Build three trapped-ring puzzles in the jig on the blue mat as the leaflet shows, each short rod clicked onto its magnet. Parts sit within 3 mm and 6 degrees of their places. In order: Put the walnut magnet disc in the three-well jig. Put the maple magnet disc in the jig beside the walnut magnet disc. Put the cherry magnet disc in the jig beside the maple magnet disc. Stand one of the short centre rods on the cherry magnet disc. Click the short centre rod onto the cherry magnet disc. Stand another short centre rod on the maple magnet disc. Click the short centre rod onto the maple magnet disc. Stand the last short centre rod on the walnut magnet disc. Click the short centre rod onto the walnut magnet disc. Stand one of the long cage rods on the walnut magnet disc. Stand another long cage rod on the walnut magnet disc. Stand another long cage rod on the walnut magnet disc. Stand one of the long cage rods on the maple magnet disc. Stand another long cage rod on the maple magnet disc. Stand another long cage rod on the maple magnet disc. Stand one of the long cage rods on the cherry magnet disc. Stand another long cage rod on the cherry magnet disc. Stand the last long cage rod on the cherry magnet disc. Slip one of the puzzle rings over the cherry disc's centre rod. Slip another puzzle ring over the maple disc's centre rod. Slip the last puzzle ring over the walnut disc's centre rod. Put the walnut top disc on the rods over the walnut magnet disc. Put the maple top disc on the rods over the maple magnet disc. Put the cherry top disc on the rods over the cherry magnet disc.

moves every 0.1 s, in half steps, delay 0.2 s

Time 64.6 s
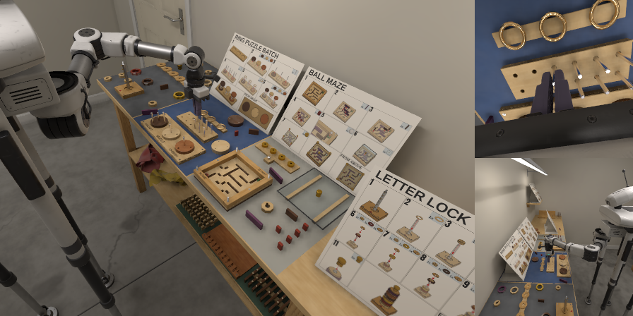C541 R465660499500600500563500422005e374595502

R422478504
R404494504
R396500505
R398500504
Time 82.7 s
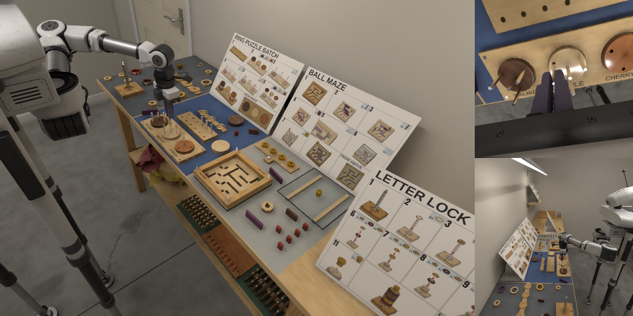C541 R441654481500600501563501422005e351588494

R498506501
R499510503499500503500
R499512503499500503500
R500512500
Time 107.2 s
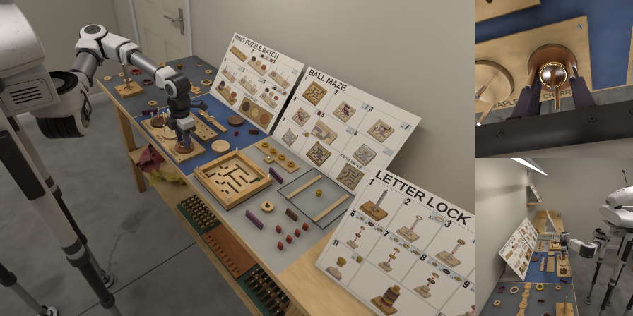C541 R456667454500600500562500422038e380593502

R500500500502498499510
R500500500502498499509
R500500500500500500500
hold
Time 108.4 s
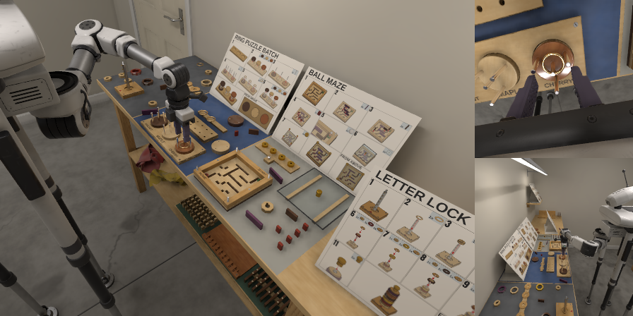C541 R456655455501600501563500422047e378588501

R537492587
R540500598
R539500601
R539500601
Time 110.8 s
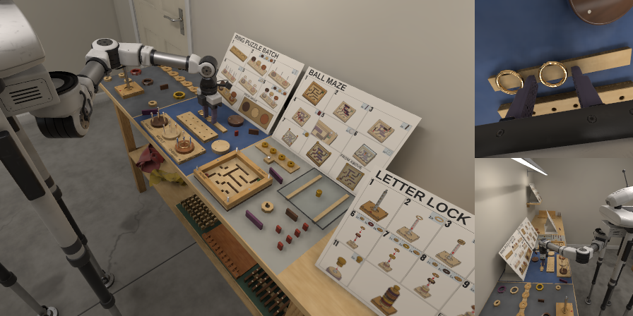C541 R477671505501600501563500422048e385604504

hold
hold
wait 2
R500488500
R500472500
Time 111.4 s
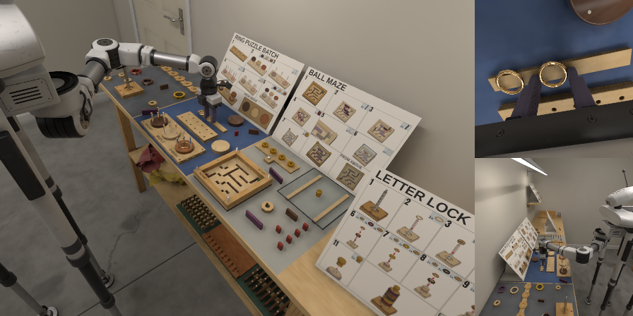C541 R477671505501600501563500422038e385604504

R499444498
R492424493
R471422476
R447436454
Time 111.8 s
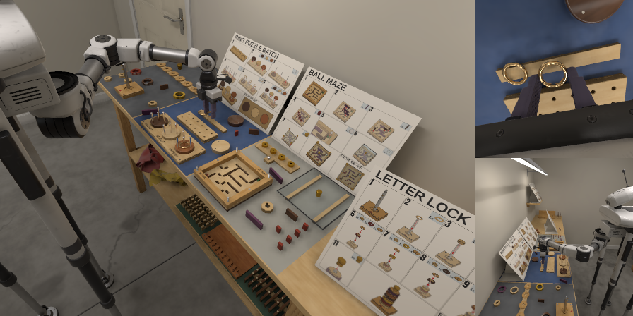C541 R476661504501600501563500422038e384599504

R429464439
R418488430499500503500
R415500428
R415502428
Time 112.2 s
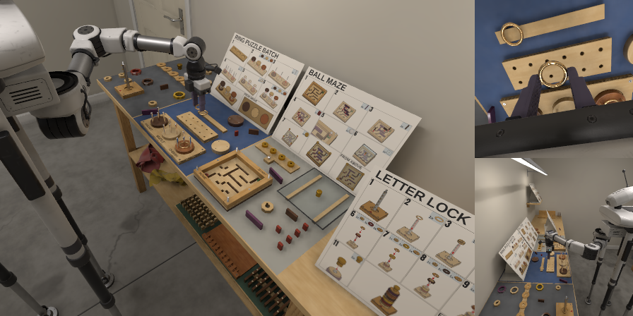C541 R462652492501600501563500422038e371593501

R418502430
R428502437
R446504452
R465508468
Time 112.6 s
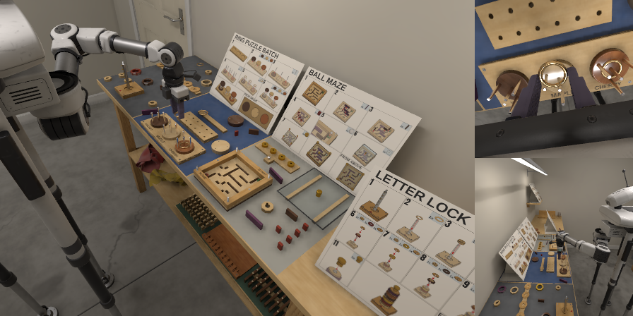C541 R445652478501600501563500422038e356592497

R483508484
hold
R500500500
hold
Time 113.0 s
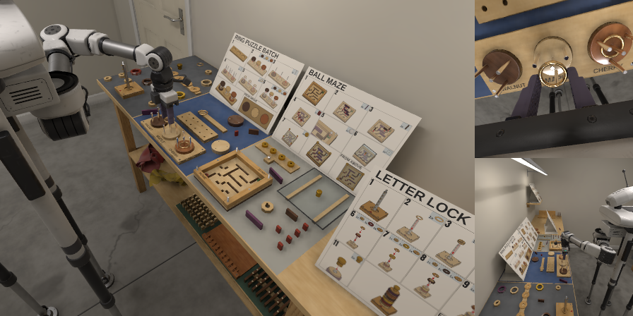C541 R440653474500600500563500422038e352592496

R500502500e499494498
R501514502500502500500
R501528502
R501540502
R500544500
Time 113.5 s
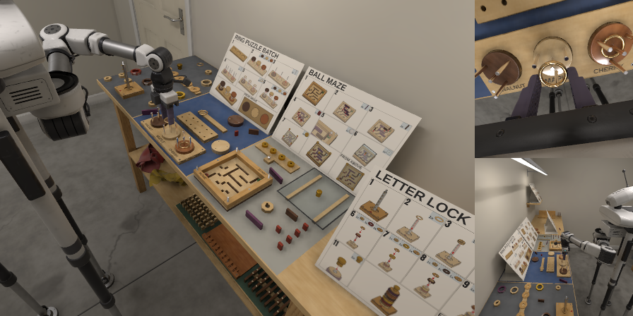C541 R440654474500600500562500422038e352592496

R500542500
R500538500
R500528500
R500518500
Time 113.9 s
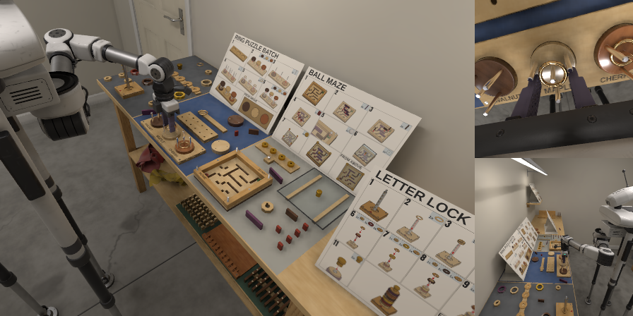C541 R440663474500600500562500422038e352596497

R500508500
hold
hold
R500502500500500500510
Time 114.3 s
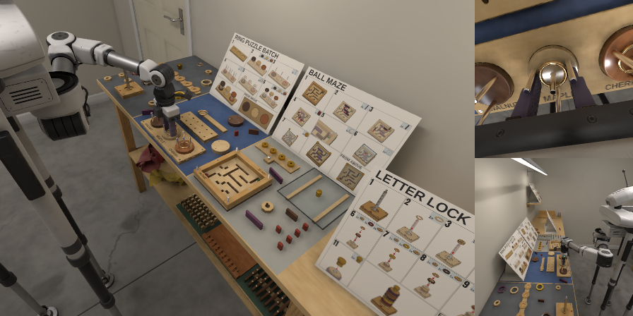C541 R440667474500600500562500421038e353598498

R500502500500500500509
hold
hold
hold
hold
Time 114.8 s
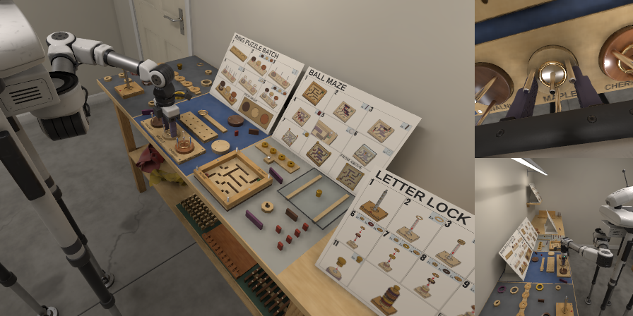C541 R440668474500600500562500421047e353598498

R500490500
R500472500
R500450500
R500430500
R504428509500500500505
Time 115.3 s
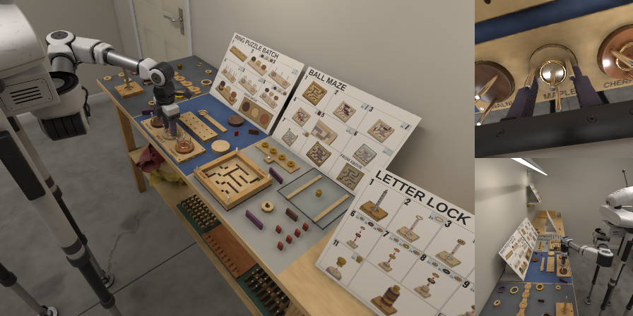C541 R440665474500600500562500421047e353597497

R514442524
R528464544
R543486566
R551498580
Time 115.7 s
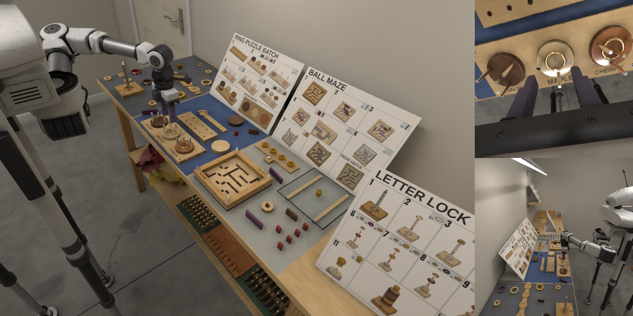C541 R441651476501600501562500422047e352591496

R555500587
R555500587
R555502587
R555508587
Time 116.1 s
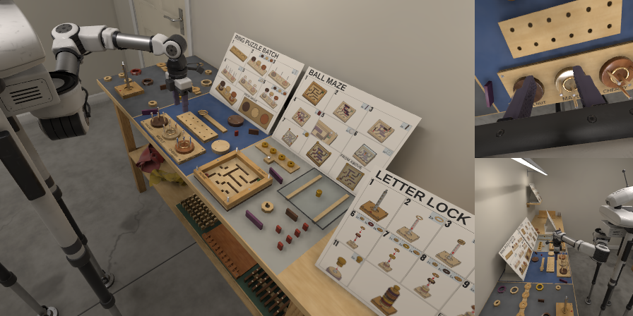C541 R452649492500600500562500422052e361592499

R554518585
R543538568
R528562544
R515568522
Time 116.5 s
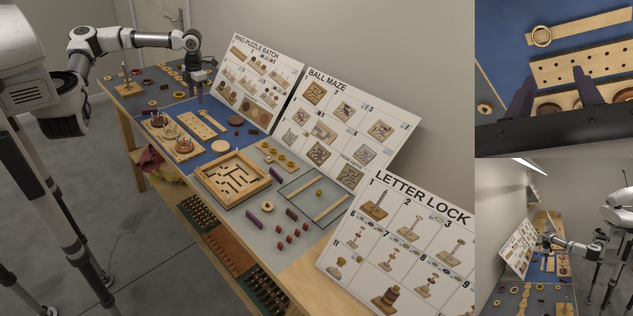C541 R464650511500600500562500422052e373594502

R506556508
R501534502
R500514500
hold
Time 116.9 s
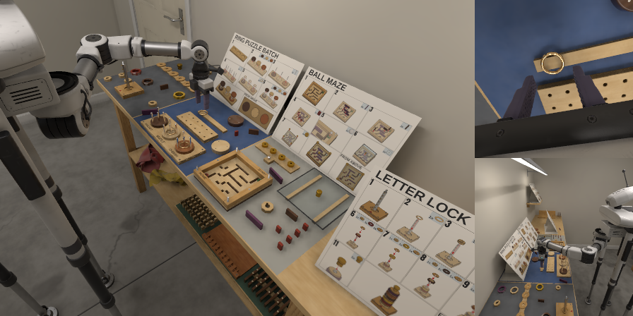C541 R468663517500600500562500421052e378601504

hold
R498526501500500500496
R498546501
R500538500
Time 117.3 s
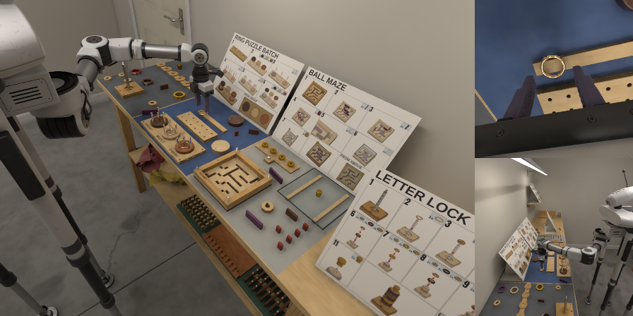C541 R468665517500600501562500421052e377602504

R503514501
R500502500
hold
R500500500500498500480
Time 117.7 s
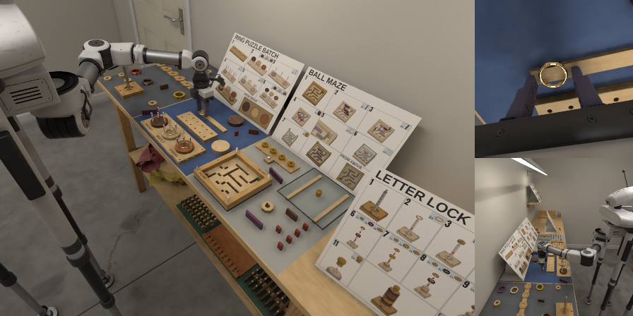C541 R468671517500600501562500421048e378605504

R500500500
hold
hold
hold
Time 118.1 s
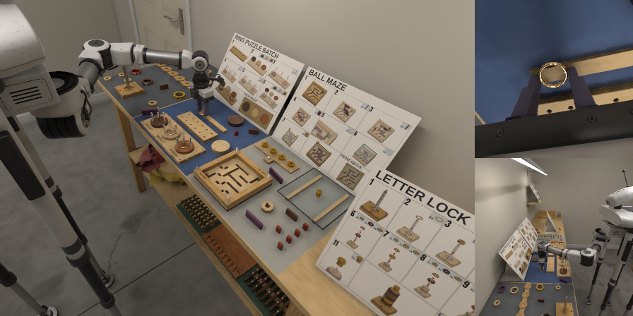C541 R468671517500600501563500422038e378605504

hold
R500488500
R500472500
R497444499
R491422495
R465422481
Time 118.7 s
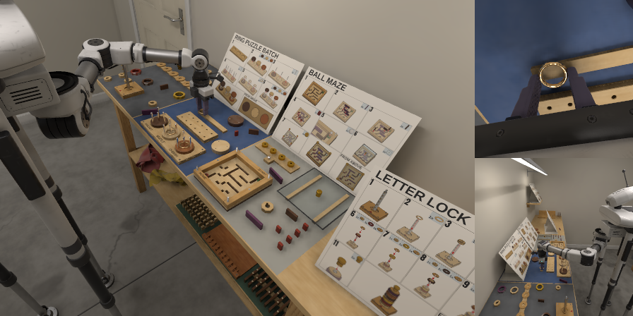C541 R468669517500600501563500422038e377604504

R437436466498502501500
R416464454
R406488447
R401500445
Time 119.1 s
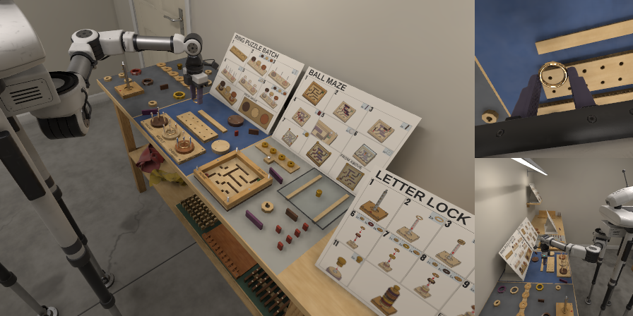C541 R461653513500600501562500422038e370596502

R401502445
R404502448
R412502451
R435506462e437496461
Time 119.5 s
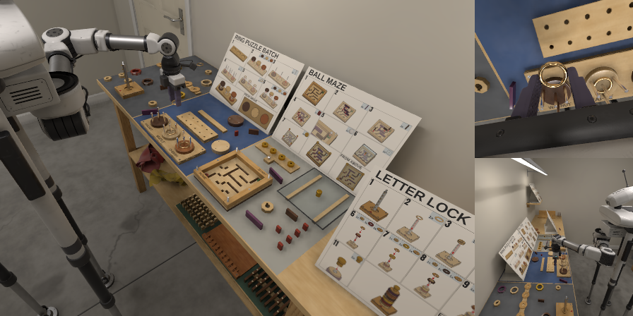C541 R440652502501600501562500421038e349594495

R458508476e463496473
R480506490e481500487
Re494502496
hold
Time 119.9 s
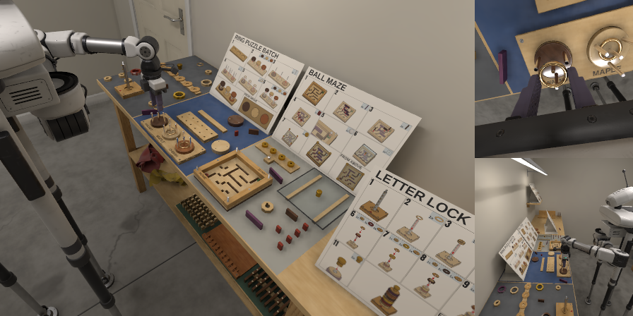C541 R425653494500600500562500422038e335594487

hold
R500514500
R500530500502498499500
R503542501
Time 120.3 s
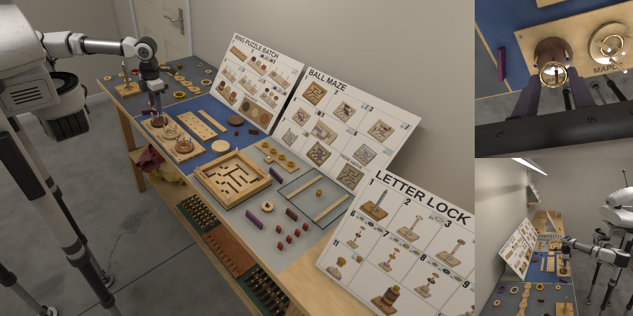C541 R425653494500600500562500421038e334594487

R500544500
R500542500
R500538500
R500528500
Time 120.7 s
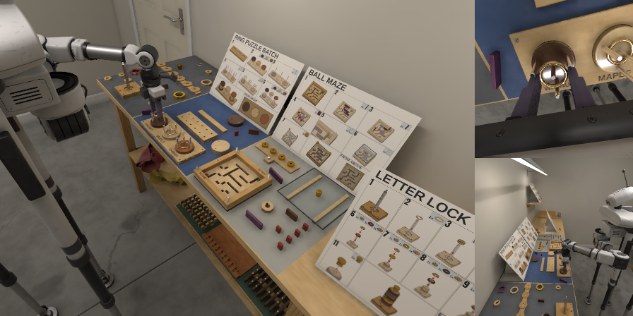C541 R425661494500600500563500422038e334598488

R500518500
R500508500
hold
hold
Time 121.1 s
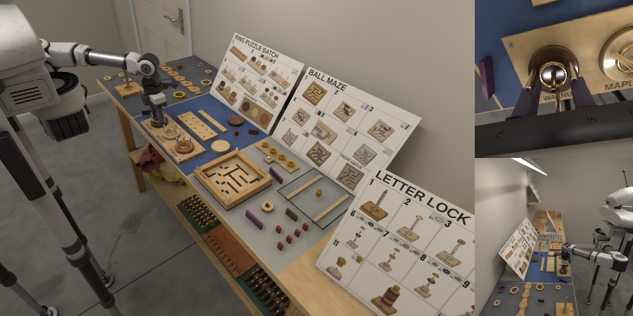C541 R425667494500600500563500422038e334601488

R500502500500500500510
R500502500500500500509
hold
hold
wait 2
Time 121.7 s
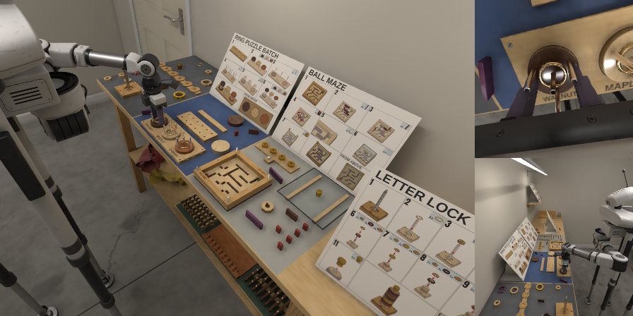C541 R425668494501600501563500422048e334601488

R500490500
R500472500
R500450500
R500430500
R510428502500502500540
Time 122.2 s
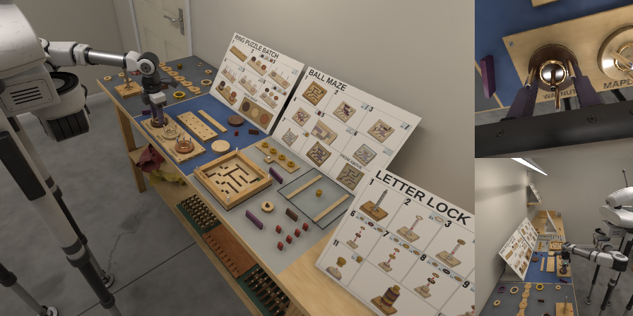C541 R425664494500600501563500422047e334598488

R531442505500504500540
R557464508499506503540
R583486511498508501540
R600498514500510500535
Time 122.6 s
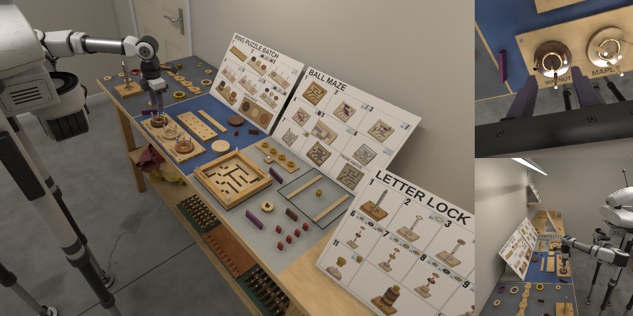C541 R428651494501600501562500421047e336593488

R607500515502512499500
R607500515500512500500
R607500515500512500500
R607502515502512499500
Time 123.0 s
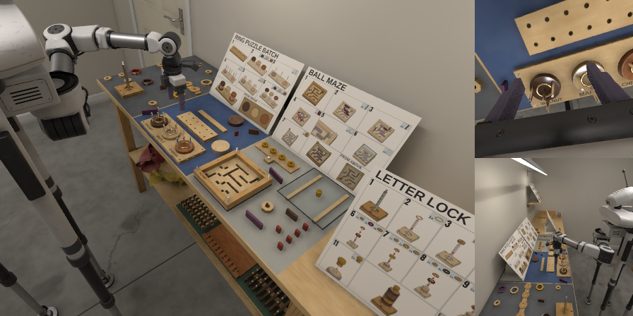C541 R448649497500600500556500417087e357592498

R607500515502510499500
R607500515501510497500
R608500517501512497500
R605506516500512500500
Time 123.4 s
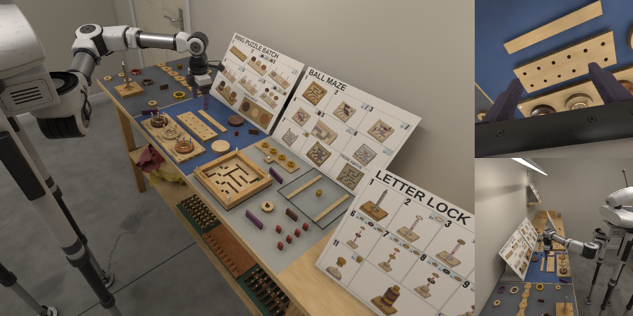C541 R471649500499600500549501413092e380592502

R603510517500510500500
R587526514502508499500
R558552510502506499500
R531558505
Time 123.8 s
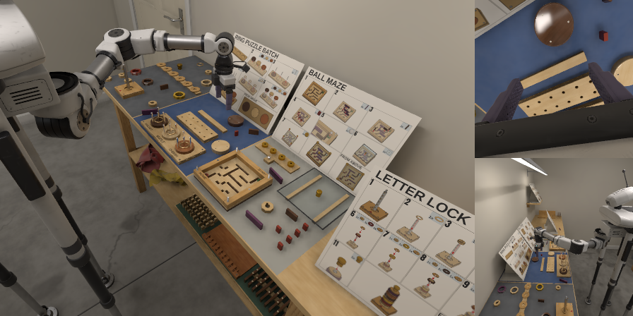C541 R494649503499600500541500409092e403595501

R511548504
R501526502501500497500
hold
R500502500
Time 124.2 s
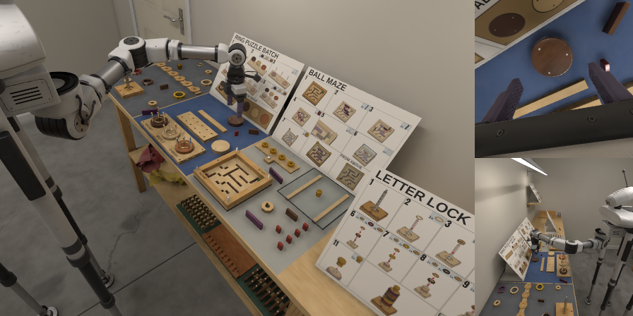C541 R502660504499600500539501408092e411601500

hold
hold
R507524506500500500494
R514546507
R513552505
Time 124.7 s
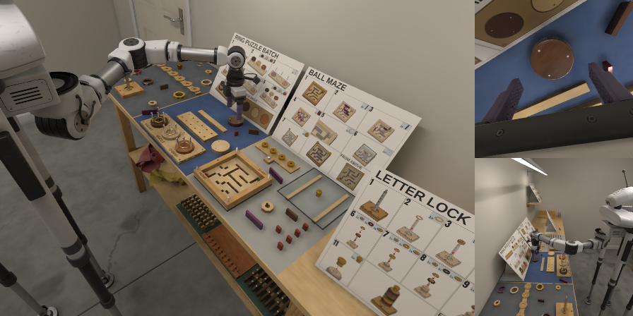C541 R502661504500600501539501408092e411601500

R505544502
R500524500
hold
R500500500
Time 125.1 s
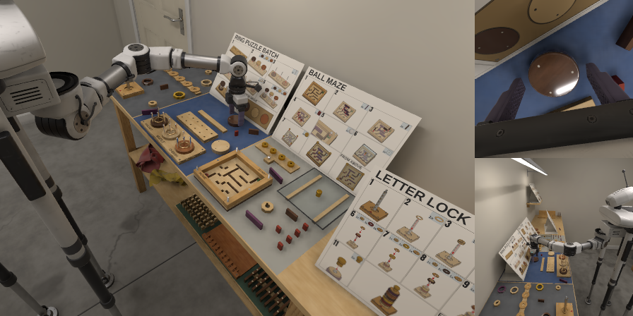C541 R504671505500600501539501408086e413606500

R500500500500502500472
hold
R500500500500500500500
hold
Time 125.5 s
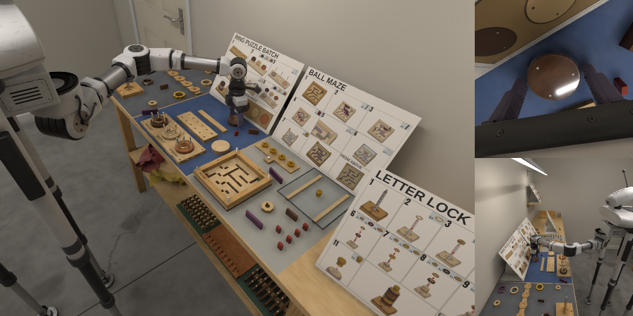C541 R504672505500600501538501408072e413607500

hold
hold
R500476500
R500450500
R493426499500498500500
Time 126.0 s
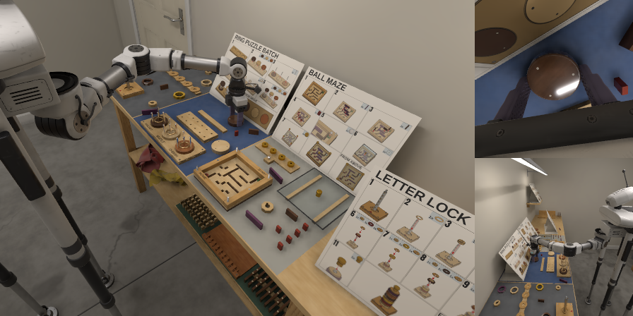C541 R504671505500600501538501408069e413607500

R484412499500496500500
R464412495500490500500
R441424493500486500500
R421448487498480501500
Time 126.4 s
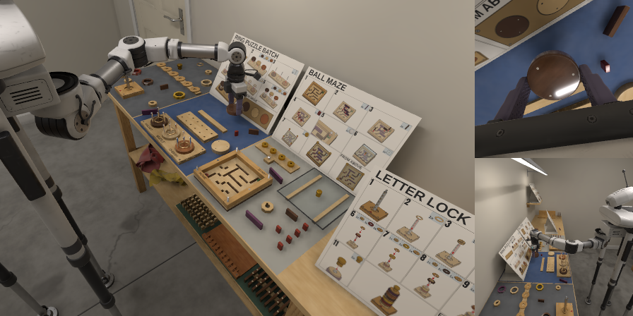C541 R502655505501600501540501408069e411600500

R406470485498476501500
R398488486498474501500
R396496486498474501500
R397500485499474503500
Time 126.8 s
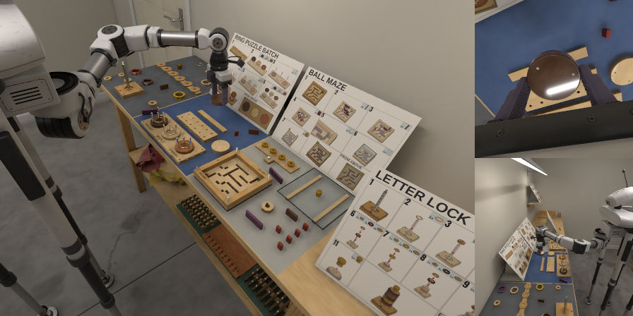C541 R484645502501600501554500416069e395592501

R397500485499474503500
R397502485498474501500
R397502485500474500500e395488475
R397500485500474500500e398486467
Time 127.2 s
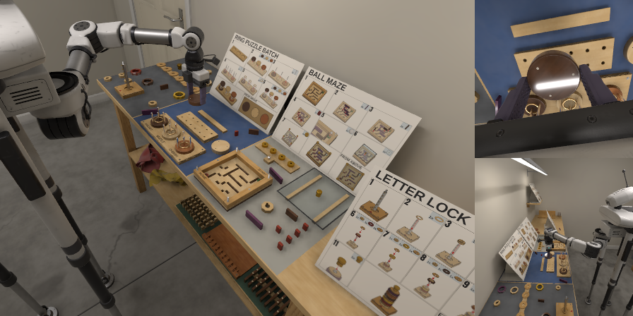C541 R462645499500600501569501428069e374589501

R397500485498474501500
R400500486498474501500
R405504487498476501500
R426512489498482501500
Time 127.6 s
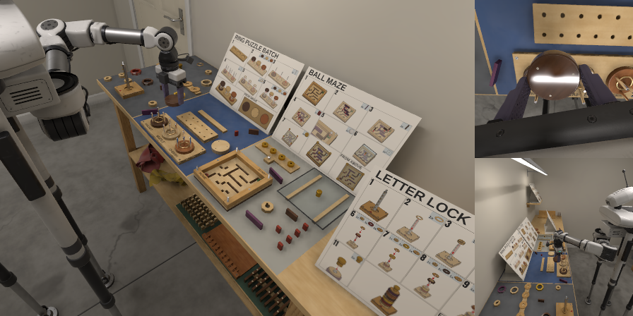C541 R440645496500600501582500442069e351587494

R452522492498488501500
R476524496500494500500
R493520499
R498512501
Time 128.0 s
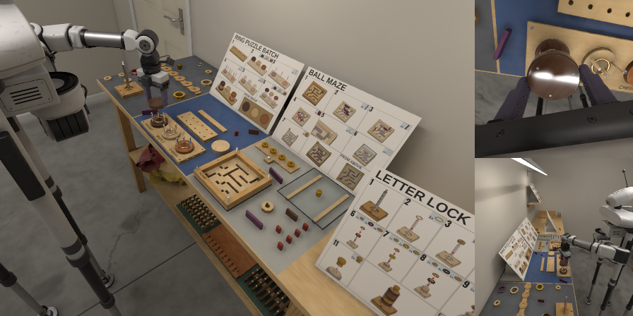C541 R426648494500600500588500453069e336589487

hold
R500500500
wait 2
R500504500
R500510500500498500500
